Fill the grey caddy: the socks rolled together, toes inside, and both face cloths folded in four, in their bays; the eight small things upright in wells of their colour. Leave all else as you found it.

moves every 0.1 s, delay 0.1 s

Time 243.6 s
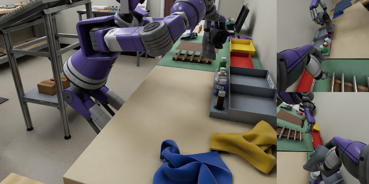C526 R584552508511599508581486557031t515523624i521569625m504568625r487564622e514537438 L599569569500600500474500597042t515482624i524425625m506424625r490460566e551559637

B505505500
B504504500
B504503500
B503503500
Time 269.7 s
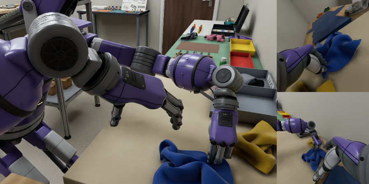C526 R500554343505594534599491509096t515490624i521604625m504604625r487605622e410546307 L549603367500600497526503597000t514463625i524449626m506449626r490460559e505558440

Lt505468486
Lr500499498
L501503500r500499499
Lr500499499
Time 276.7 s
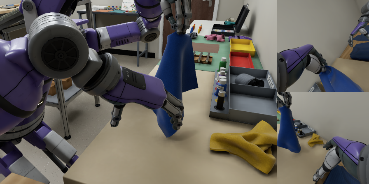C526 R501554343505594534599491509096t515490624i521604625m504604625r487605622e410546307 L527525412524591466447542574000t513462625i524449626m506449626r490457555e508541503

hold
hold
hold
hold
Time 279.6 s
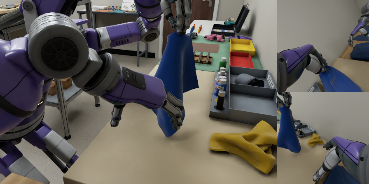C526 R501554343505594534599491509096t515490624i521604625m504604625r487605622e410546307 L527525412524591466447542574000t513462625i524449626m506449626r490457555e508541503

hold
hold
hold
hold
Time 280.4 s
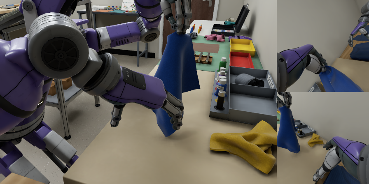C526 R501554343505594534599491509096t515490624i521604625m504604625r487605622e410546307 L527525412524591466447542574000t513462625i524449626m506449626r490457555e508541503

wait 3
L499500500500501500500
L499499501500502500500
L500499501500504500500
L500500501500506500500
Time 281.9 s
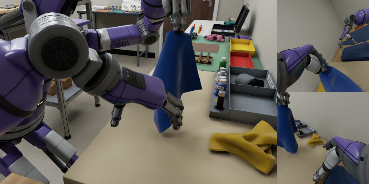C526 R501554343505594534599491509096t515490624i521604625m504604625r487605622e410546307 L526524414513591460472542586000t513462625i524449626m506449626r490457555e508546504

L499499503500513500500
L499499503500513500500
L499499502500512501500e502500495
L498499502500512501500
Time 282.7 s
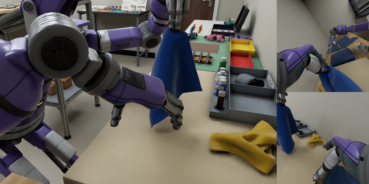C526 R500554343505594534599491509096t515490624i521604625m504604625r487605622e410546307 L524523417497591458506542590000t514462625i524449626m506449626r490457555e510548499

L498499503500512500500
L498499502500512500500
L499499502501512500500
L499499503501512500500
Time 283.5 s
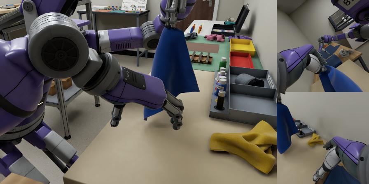C526 R501554343505594534599491509096t515490624i521604625m504604625r487605622e410546307 L522522420481591462541542581000t514462625i524449626m506449626r490457555e513545487

L499499502500510500500
L499499502501508500500
L499499501501507500500
L499500501500505499500
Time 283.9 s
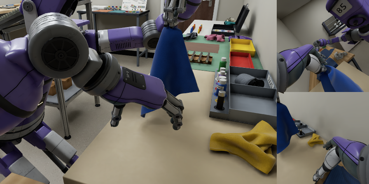C526 R501554343505594534599491509096t515490624i521604625m504604625r487605622e410546307 L521521421476591465551542575000t514462625i524449626m506449626r490457555e513544484

L500500501500503500500
L500500501500502500500
hold
hold
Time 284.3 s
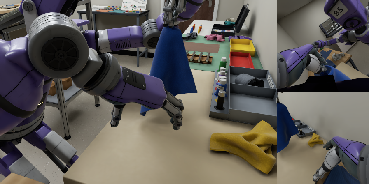C526 R501554343505594534599491509096t515490624i521604625m504604625r487605622e410546307 L521521421474591467556542572000t514462625i524449626m506449626r490457555e513543482

hold
hold
hold
hold
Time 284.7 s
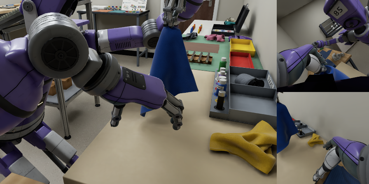C526 R501554343505594534599491509096t515490624i521604625m504604625r487605622e410546307 L521521421475591467556542572000t514462625i524449626m506449626r490457555e513543482

hold
Rr500499500
Rt500499500i501501500m501500501r500482501
Ri502502499m502501500r501453489
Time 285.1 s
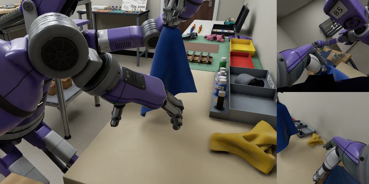C526 R501554343505594534599491509096t515489624i521604625m504605625r487603622e410546307 L521521421475591467556542572000t514462625i524449626m506449626r490457555e513543482

Rt500499499i502502499m502502500r502440459
Rt500499500i502502499r503459451
Rr502485463
hold
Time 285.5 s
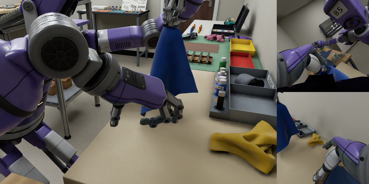C526 R501554343505594534599491509096t515489623i523602626m506606625r489541584e410546307 L521521421475591467556542572000t514462625i524449626m506449626r490457555e513543482

Rr500499494
Rr500501496
hold
hold
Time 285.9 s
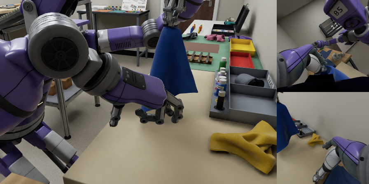C526 R501554343505594534599491509096t515488623i523601626m506606625r490539568e410546307 L521521421475591467556542572000t514462625i524449626m506449626r490457555e513543482

hold
hold
hold
hold
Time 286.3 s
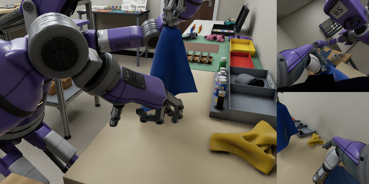C526 R501554343505594534599491509096t515488623i523601626m506606625r490540567e410546307 L521521421475591467556542572000t514462625i524449626m506449626r490457555e513543482

hold
hold
hold
hold
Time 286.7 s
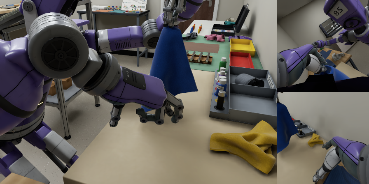C526 R501554343505594534599491509096t515488623i523601626m506606625r490540567e410546307 L521521421475591467556542572000t514462625i524449626m506449626r490457555e513543482

hold
hold
hold
hold
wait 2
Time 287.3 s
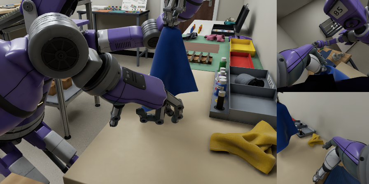C526 R501554343505594534599491509096t515488623i523601626m506606625r490540567e410546307 L521521421475591467556542572000t514462625i524449626m506449626r490457555e513543482

hold
hold
hold
hold
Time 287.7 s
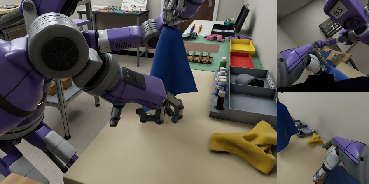C526 R501554343505594534599491509096t515488623i523601626m506606625r490540567e410546307 L521521421475591467556542572000t514462625i524449626m506449626r490457555e513543482

hold
hold
hold
hold
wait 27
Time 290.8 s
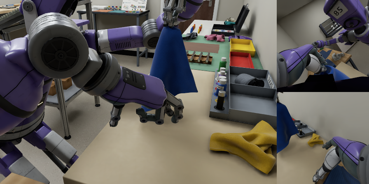C526 R501554343505594534599491509096t515488623i523601626m506606625r490540567e410546307 L521521421475591467556542572000t514462625i524449626m506449626r490457555e513543482

hold
hold
hold
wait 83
R503500503500499500500t500507502i500501500m500498500
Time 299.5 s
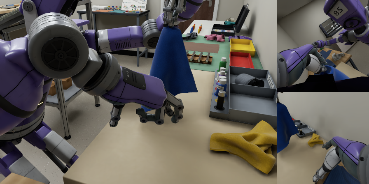C526 R501554343505594534599491509096t515488623i523601626m506606625r490540567e410546307 L521521421475591467556542572000t514462625i524449626m506449626r490457555e513543482

R507500507501498501500t500512502i500495500m500492500
R511501512502496502500t500515501i500491500m500488500
R515501516502495502500t500511500i500491499m500488500
R520501520502494502500t500508499i500491499m500488500
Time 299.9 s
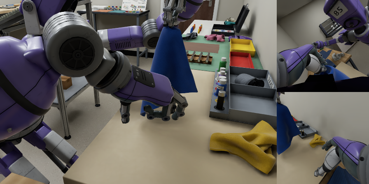C526 R504554347502593537599493513078t515502625i523593626m506596625r490540567e415546307 L521521421475591467556542572000t514462625i524449626m506449626r490457555e513543482

R524501524503492502500t500510500i500490500m500488500
R526501527503491502500t500511500i500488500m500488500
R527501528503492503500t500505500i500495500m500490500e537497514
R527501528504492503500t500503500i500495500m501495500e536497516
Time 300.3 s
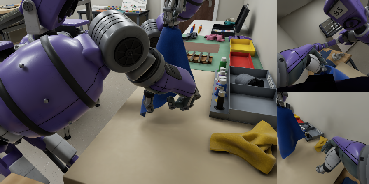C526 R516554360492591541596497526051t515514625i523580625m506580625r490540567e434545313 L521521421475591467556542572000t514462625i524449626m506449626r490457555e513543482

R526501527504491502500t500503500m501497500e535498518
R526502527503491502500i500497500m500499500r500500499e535500521
R527502528503492503500t500501500e537498525
R527502529504492503500t500503500i500497500m500498500e535497527
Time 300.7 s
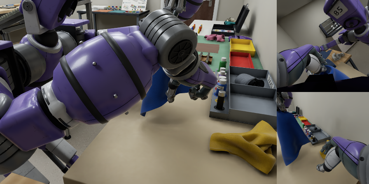C526 R527555372482588544592499539046t515517625i523577625m506577625r490540566e450545322 L521521421475591467556542572000t514462625i524449626m506449626r490457555e513543482

R526502529504492502500t500500499i501500500m500499500
R525503530503492502500t500500499m500501500
R522504531503493502500t500499500i500501500m500501500
R519506533503494502500
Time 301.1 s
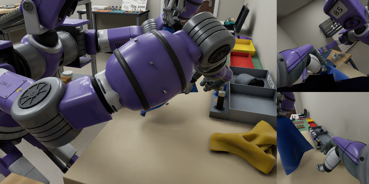C526 R538556385473585546587500550045t515517624i524577626m506577625r490540566e464544336 L521521421475591467556542572000t514462625i524449626m506449626r490457555e513543482

R516508534503494502500
R513508533502495501500
R511508531502497501500
R509506525502497501500
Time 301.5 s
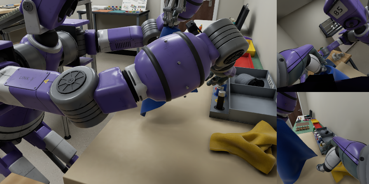C526 R543559398468582547583500556045t515517624i524577625m506577625r490540566e471544347 L521521421475591467556542572000t514462625i524449626m506449626r490457555e513543482

R507505520
R505503514501499500500
R503503508501499500500
hold
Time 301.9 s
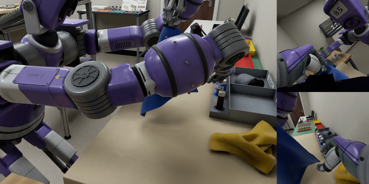C526 R546561406465581547581500559045t515517624i524577625m506577625r490540566e475544355 L521521421475591467556542572000t514462625i524449626m506449626r490457555e513543482

hold
hold
R500500500
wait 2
R499502501
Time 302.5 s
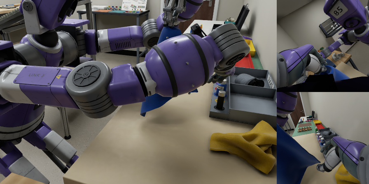C526 R546561406465581547581500559045t515517624i524577625m506577625r490540566e475545356 L521521421475591467556542572000t514462625i524449626m506449626r490457555e513543482

R497504502e498501494
R495507503
R494509505
R492512507
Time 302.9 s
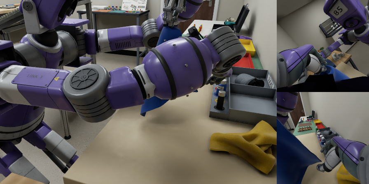C526 R544564408466581547581500559045t515517624i524577625m506577625r490540566e474547353 L521521421475591467556542572000t514462625i524449626m506449626r490457555e513543482

R491513507
R492511506
R493509505
R495506504
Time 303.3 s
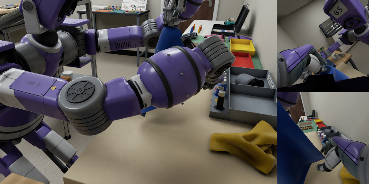C526 R541568411465581547581500559045t515517624i524577625m506577625r490540566e472550349 L521521421475591467556542572000t514462625i524449626m506449626r490457555e513543482

R497504502
R499503501
hold
hold
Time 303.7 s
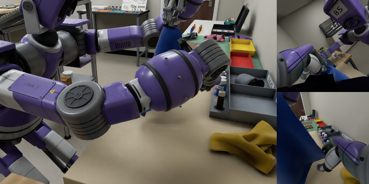C526 R540570411465581547581500559045t515517624i524577625m506577625r490540566e472552348 L521521421475591467556542572000t514462625i524449626m506449626r490457555e513543482

hold
Rt500505500i500495500m500495500
hold
Rt500505500i500495500m500495500
Rt500504500i500495500m500495500
Rt500504500i500495500m500495500
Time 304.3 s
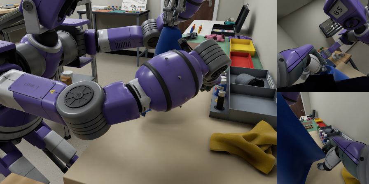C526 R540570411465581547581500559036t515521624i524572625m506572625r490540566e472552348 L521521421475591467556542572000t514462625i524449626m506449626r490457555e513543482

Rt500504500i500495500m500495500
Rt500504500i500494500m500495500
Rt500504500i500494500m500495500
Rt500505500i500494500m500495500
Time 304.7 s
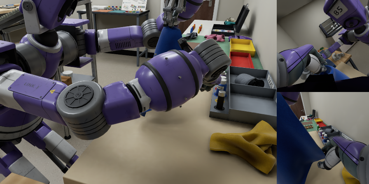C526 R540570411465581547581500559023t515527624i524564626m506565625r490540566e472552348 L521521421475591467556542572000t514462625i524449626m506449626r490457555e513543482

Rt500505500i500494500m500495500
Rt500505500i500494500m500495500
Rt500505500i500494500m500495500
Rt500505500i500494500m500495500
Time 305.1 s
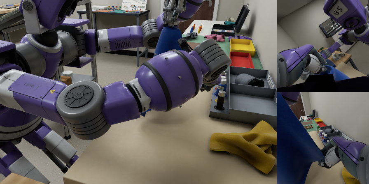C526 R540570411465581547581500559011t515532625i524557626m506559625r490540566e472552348 L521521421475591467556542572000t514462625i524449626m506449626r490457555e513543482

Rt500505500i500494500m500495500
Rt500505500i500493499m500495500
Rt500506500m500494500
Rt500507499m500494499
